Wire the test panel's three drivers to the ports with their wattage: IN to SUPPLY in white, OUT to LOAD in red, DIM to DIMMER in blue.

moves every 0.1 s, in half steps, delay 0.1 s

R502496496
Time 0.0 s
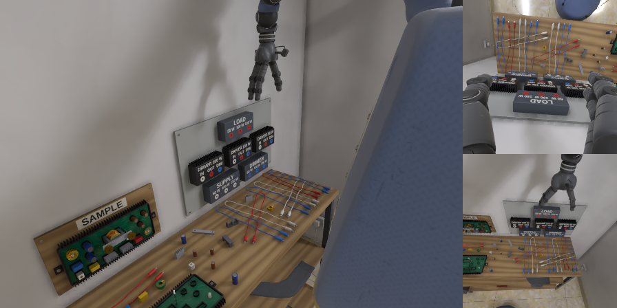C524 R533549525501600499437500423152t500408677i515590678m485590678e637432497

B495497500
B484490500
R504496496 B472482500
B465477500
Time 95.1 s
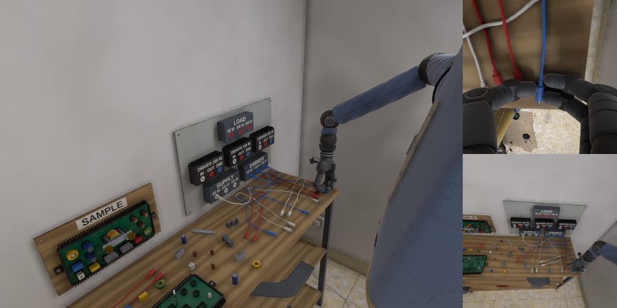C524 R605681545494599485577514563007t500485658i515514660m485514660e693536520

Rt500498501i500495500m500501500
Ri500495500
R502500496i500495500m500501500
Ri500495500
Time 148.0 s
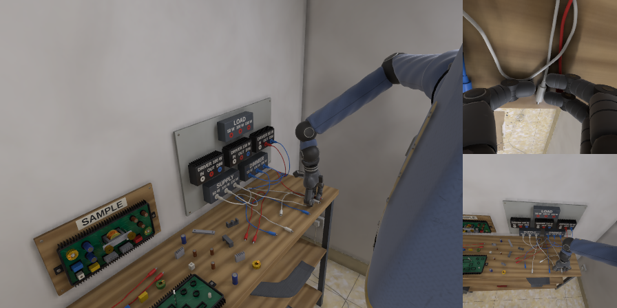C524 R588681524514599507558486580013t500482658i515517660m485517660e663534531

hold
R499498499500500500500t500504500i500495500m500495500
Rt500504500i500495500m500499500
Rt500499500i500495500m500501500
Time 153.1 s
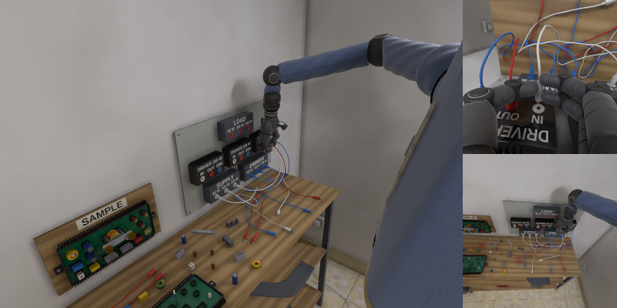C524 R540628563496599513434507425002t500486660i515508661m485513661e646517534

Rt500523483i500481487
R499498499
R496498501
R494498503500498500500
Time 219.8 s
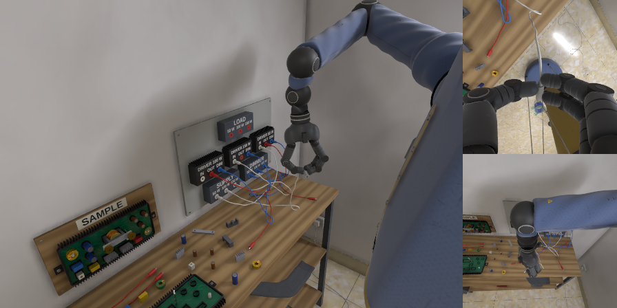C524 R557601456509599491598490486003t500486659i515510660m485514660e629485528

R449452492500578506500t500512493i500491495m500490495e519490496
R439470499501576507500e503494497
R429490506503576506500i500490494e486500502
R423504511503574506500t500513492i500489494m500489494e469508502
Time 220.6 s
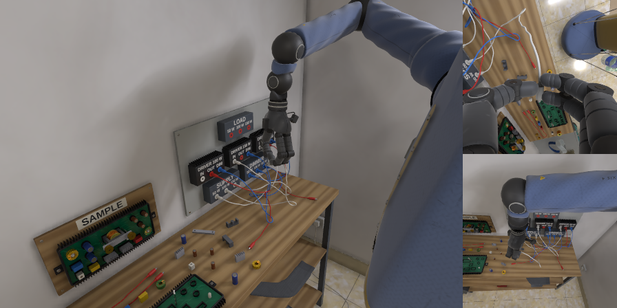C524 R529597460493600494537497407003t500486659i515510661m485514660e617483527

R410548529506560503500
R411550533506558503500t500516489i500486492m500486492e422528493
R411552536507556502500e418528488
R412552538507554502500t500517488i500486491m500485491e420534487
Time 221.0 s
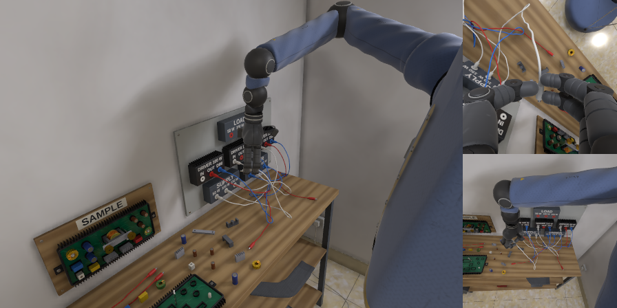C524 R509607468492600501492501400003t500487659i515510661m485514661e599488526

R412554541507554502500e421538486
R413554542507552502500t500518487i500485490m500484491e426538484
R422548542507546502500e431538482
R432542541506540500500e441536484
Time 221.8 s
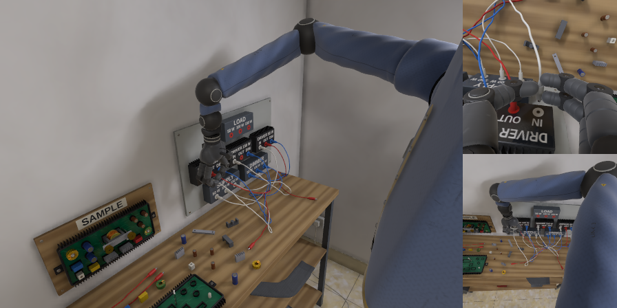C524 R477627486498599511434507425003t500487660i515509661m485514661e569501518

R490502507t500521484i500482488m500481489
R497498500
hold
Rt500522484i500481488
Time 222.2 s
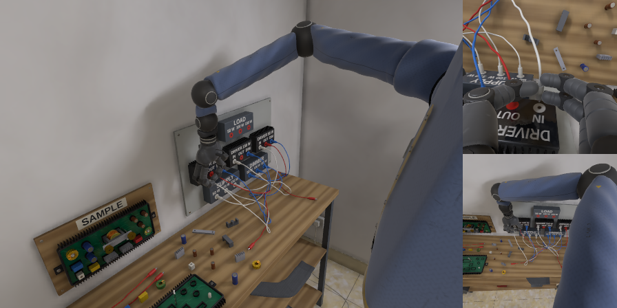C524 R474628488497599512434507426003t500487660i515509661m485514661e568502518

Rt500523483i500481487m500480488
R497496500503500503500
R493496501505498506500
R493496501505498506500
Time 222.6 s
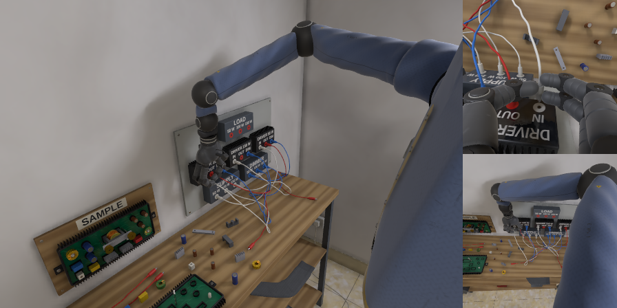C524 R474628489496599512434507426002t500487660i515509661m485514661e568502518

R494496503505500506500
R493496504
R493498504
R491498505
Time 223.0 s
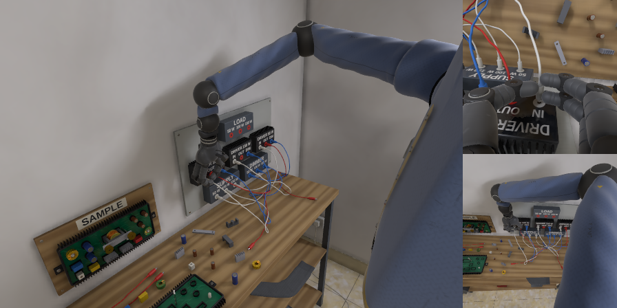C524 R472628490493598516434507425002t500487660i515509661m485514661e568502518

R491496505
R490496504
R488494505
R491496505
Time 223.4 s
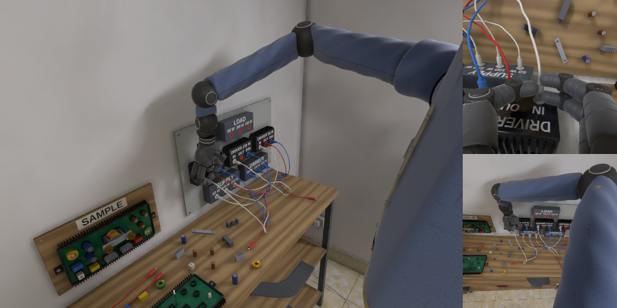C524 R471628491493598516434507425002t500487660i515509661m485514661e568502518

R490496507
R488496508
R486496508
R483496511e493498495
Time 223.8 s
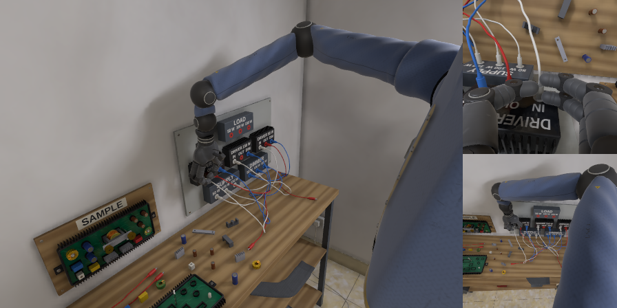C524 R470628492493599516434507425002t500487660i515509661m485514661e567503518

R481496515
R481494515
hold
hold
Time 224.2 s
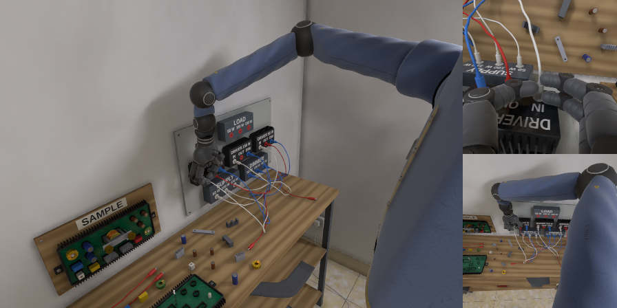C524 R469628492493599516434507425002t500486660i515509661m485514660e566502517

hold
hold
hold
hold
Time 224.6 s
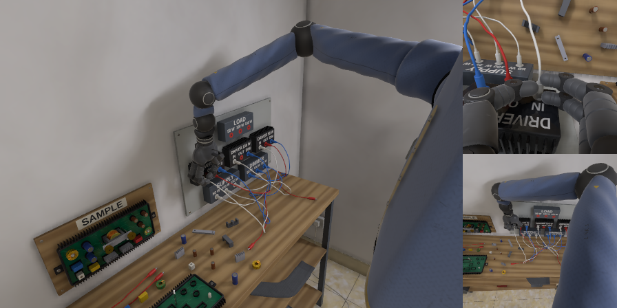C524 R469629493493599516434507425002t500486660i515509661m485514660e566502517

hold
hold
hold
hold
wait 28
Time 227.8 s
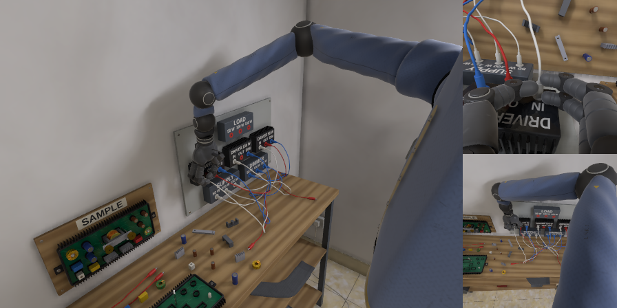C524 R469629493493598516434507425002t500486660i515509661m485513660e566502517

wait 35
R500498497500500500500
hold
hold
hold
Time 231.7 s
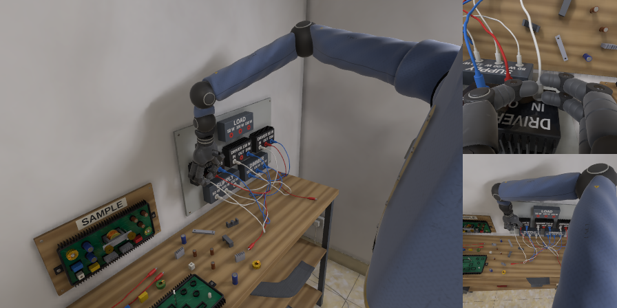C524 R469629493493598516435507425003t500486660i515509661m485513660e567502517

hold
R502496496500500500500
hold
hold
hold
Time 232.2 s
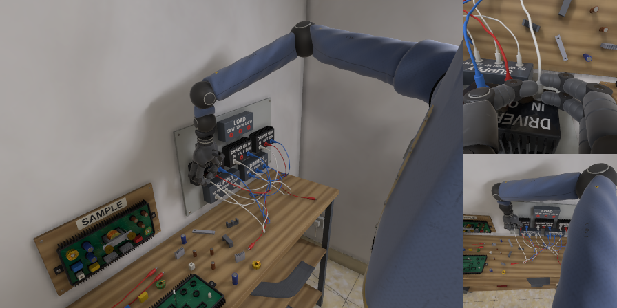C524 R469629493492598516435507425002t500486660i515509661m485513660e567502517

Rt500523483i500482488m500481490
Rt500514489i500490492m500488494
Rt500502496i500502497m500498498
Rt500496499i500508499m500503500
Rt500495498i500508499m500504500
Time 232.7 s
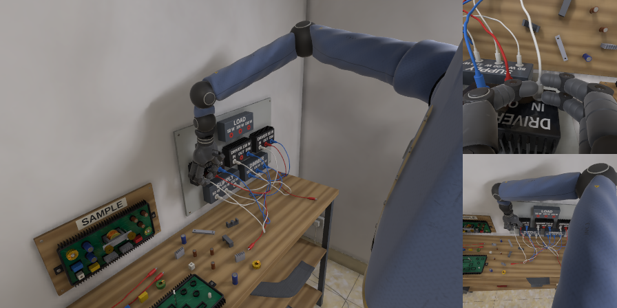C524 R469629492492598516435507425005t500486659i515511660m485514660e567502517

Rt500495499i500507500m500504500
Rt500498500i500503500
Rm500501500
R500492497i500499500
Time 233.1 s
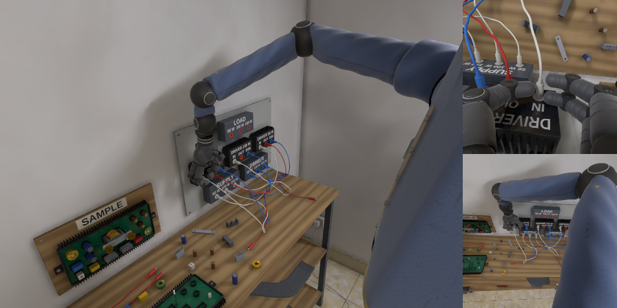C524 R469628492492598516435507425014t500481658i515518660m485517660e567502517

R499480499500502500500
R500472492500506500500
R511468474499512501500m500499500
R519472450496520501500e502478496
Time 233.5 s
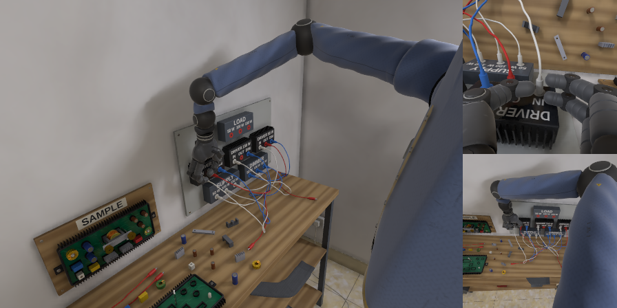C524 R470624490493599516431506428013t500481659i515517660m485517660e568500517

R520478427493532504500e488464484
R512488410493544504500e474480481
R498500398491550505500e461510482
R483512390491552508500e446510471
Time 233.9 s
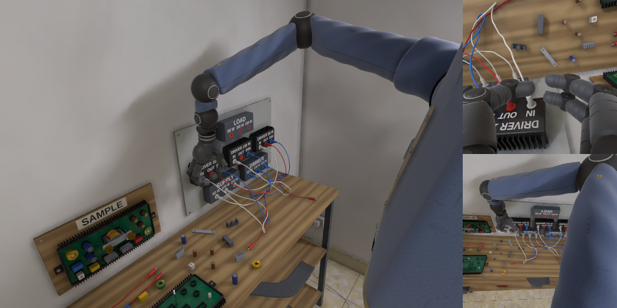C524 R472622472493599512413500451013t500481659i515517660m485517660e563496513

R473520391493550507500e434496458
R463526392494548508500e424516453
R454532395494546508500e424540456
R450540399495544510500e425550455
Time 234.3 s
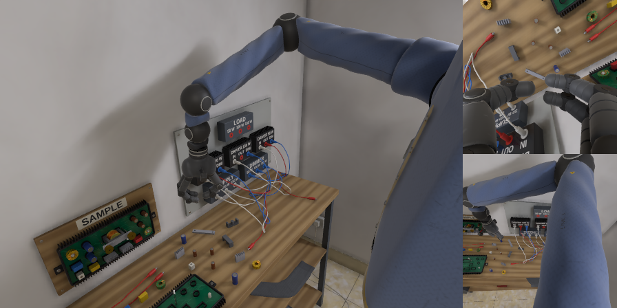C524 R466626452492599511402494482013t500481659i515517660m485516660e551496506

R446546403495542510500e424552448
R441552410497540511500
R438560416498538510500
R438564427500536508500
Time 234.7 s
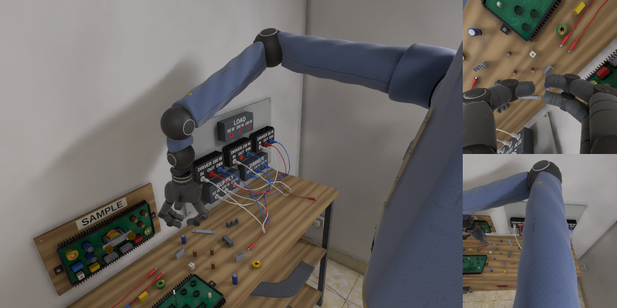C524 R452639431490599512402488517013t500481659i515517660m485516660e529510490

R441568443500532508500e440564441
R452566460500526508500
R464560479500520506500e474572475
R473552492500514506500e488566487
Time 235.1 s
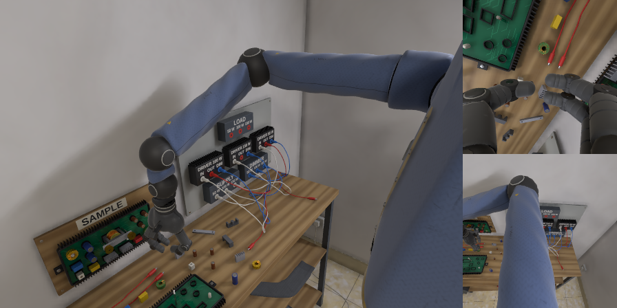C524 R441654421489598514408484537013t500481659i515517660m485516660e519524480

R484538501501508504500e495544494
R494526503500504503500
R496504501500502503500
hold
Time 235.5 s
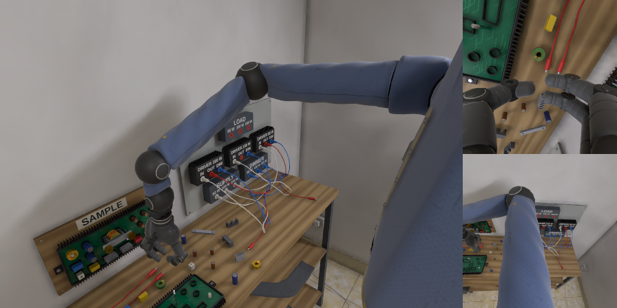C524 R438660422488598514411483541013t500481659i515517660m485516660e518530479

hold
hold
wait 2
R500500500
hold
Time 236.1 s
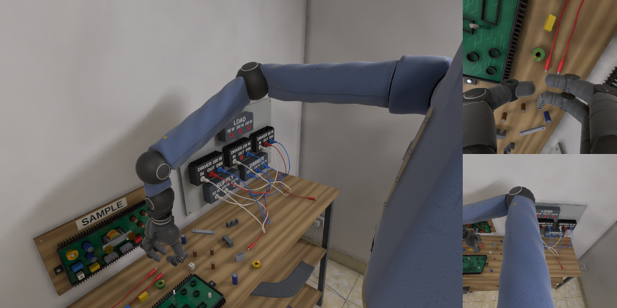C524 R438660422487598514411482541013t500481659i515517660m485516660e518531479

hold
hold
R496506498t500498500i500503500m500503500
R490516501501498499500
R484524501501496499500t500498500
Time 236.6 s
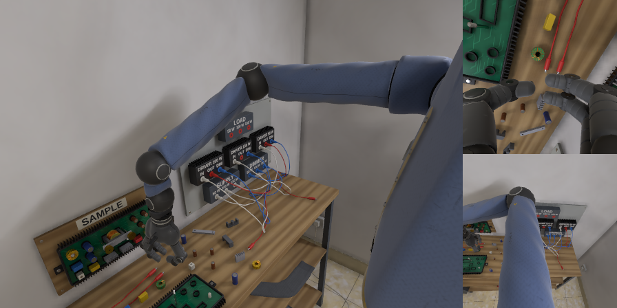C524 R438661422487598514411482541013t500481659i515517660m485517660e518531479

R482530501499492499500
R480538502499488499500
R479544503500486497500e491526484
R481544504500486497500e488526478
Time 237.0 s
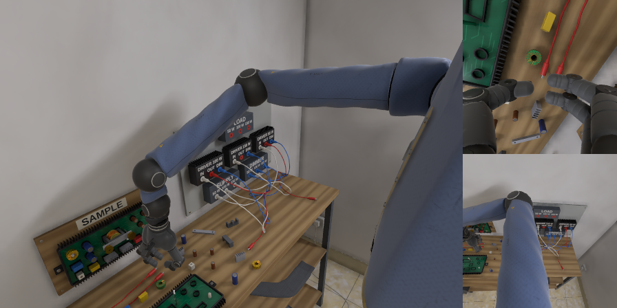C524 R434668423488598513408484536018t500479659i515520660m485519660e516536476

R484544501499490499500e491528484
R492538500500494500500e495528488
R499534499500498500500e497530491
R497516500
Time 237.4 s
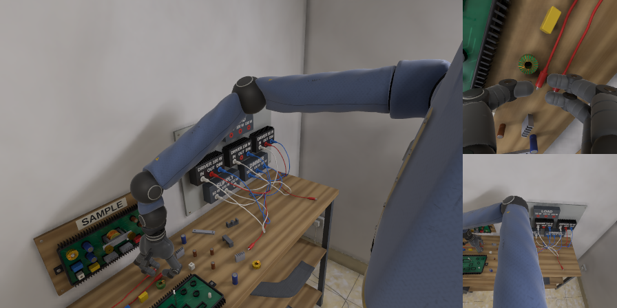C524 R431679424489599512405486529018t500479659i515520660m485519660e514541473

R502516496
R500506497
hold
hold
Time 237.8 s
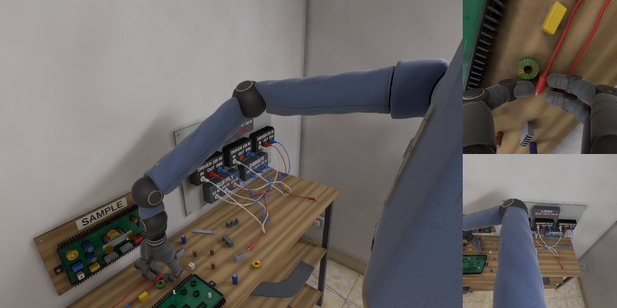C524 R430682424489599512405486529018t500479659i515520660m485519660e514544472

hold
R500500497
R500504497i500500501
R500508497
R500498497
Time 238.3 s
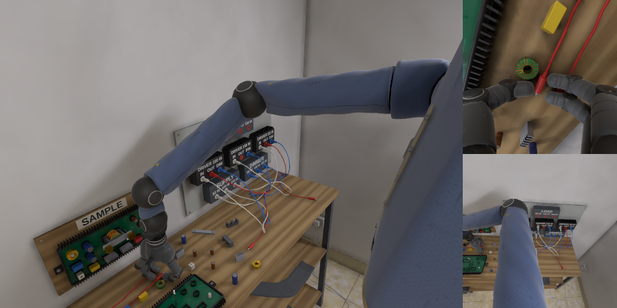C524 R430682424489599512405486529017t500480658i515520660m485519660e514544472

Rt500499501i500499500
hold
hold
hold
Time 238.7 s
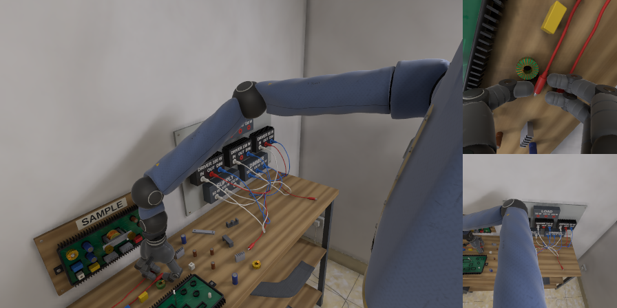C524 R430682424489599512405486529018t500479658i515520660m485519660e514544472

hold
R499498499t500503501i500496500m500497501
R496498498t500504500i500494499m500495500
R496498498t500504500m500495500
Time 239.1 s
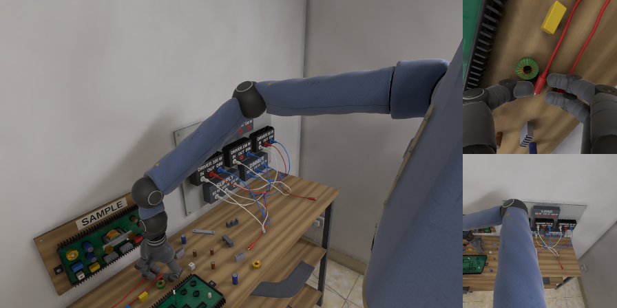C524 R430682424489599512405486529015t500481659i515518660m485518660e514544472

Rt500504500i500495500m500495500
Rt500499500i500501500m500495500
Ri500501500m500495500
Rm500495500
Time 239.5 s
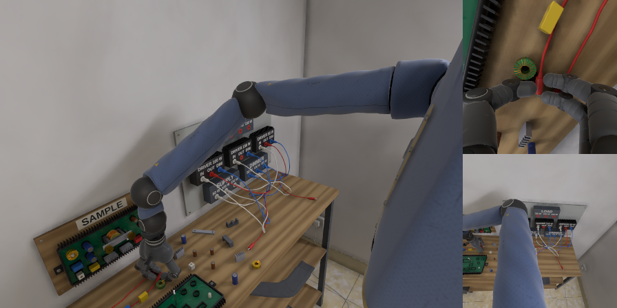C524 R430682424489599512405486529007t500484659i515514660m485513660e514544472

R501498499t500501500i500499500m500500499
R504496502500502500500t500504499i500497499m500500499
R505492506500506500500t500505498i500496498m500499498
R510490510500510500500
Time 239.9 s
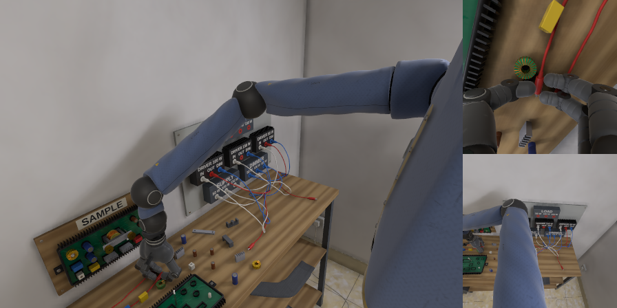C524 R430682425489599512406486530007t500483658i515514660m485511660e515544473

R512492513500514500500i500497499m500496498
R514496515500516500500
R514500515500516500500
R510502510500512500500i500499500
